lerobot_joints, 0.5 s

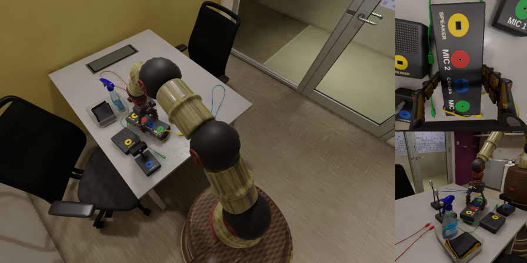R joints -6 42 29 68 0 41 158, 712 74 57, -1 0 -100, 48 -88 0, 96. Torso joints 244. Base. Head -31 58. Camera 44 157 971, 44 -28 -85, -52 -85 1
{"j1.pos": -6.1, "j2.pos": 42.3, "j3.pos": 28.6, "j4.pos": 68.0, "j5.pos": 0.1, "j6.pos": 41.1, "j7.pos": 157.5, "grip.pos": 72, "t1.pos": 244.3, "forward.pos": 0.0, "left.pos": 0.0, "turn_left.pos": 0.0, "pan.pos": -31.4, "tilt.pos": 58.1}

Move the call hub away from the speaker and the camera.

{"j1.pos": -4.6, "j2.pos": 36.1, "j3.pos": 31.8, "j4.pos": 73.2, "j5.pos": 5.9, "j6.pos": 32.2, "j7.pos": 148.4, "grip.pos": 65, "t1.pos": 244.7, "forward.pos": 0.0, "left.pos": 0.0, "turn_left.pos": 0.0, "pan.pos": -31.4, "tilt.pos": 58.1}
